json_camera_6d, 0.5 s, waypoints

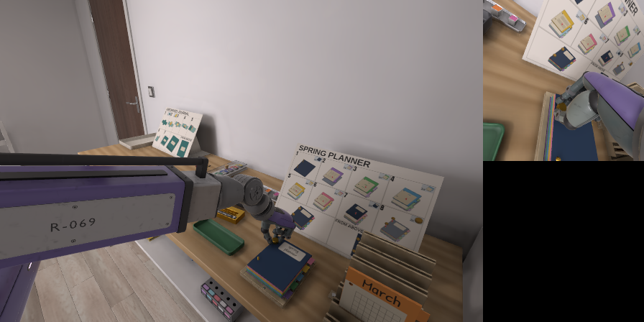R 99 231 654, -2 92 39, 90 -15 40, 11, tips 16 33 122, 24 56 122, 7 61 122, -8 29 64, -17 31 56. Base. Camera 517, 1 -92 -38
{"arm": {"position": [0.099, 0.231, 0.654], "rotation": [-0.428, -0.359, 0.830, 0.904, -0.146, 0.403], "gripper": 0.011, "thumb": [0.016, 0.033, 0.122], "index": [0.024, 0.056, 0.122], "middle": [0.007, 0.061, 0.122], "ring": [-0.008, 0.029, 0.064], "little": [-0.017, 0.031, 0.056]}, "base": [0.000, 0.000, 0.000]}

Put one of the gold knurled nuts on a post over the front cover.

{"arm": {"position": [0.104, 0.231, 0.653], "rotation": [0.643, -0.292, 0.708, 0.766, 0.254, -0.591], "gripper": 0.000, "thumb": [0.017, 0.048, 0.116], "index": [0.023, 0.051, 0.121], "middle": [0.006, 0.049, 0.117], "ring": [-0.008, 0.029, 0.062], "little": [-0.016, 0.031, 0.057]}, "base": [0.000, 0.000, 0.000]}
